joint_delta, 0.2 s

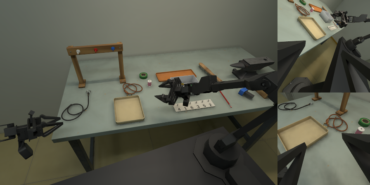R joints 8 -12 145 107 29 37, 413 -328 141, 67 55 -50, 72 -65 24, 66. L joints 26 -1 134 104 51 75, 343 158 176, 19 -94 -29, -84 -31 44, 66. Camera -128 -27 693, 70 -24 -68, -33 -94 0

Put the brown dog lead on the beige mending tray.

R588558434587374515500
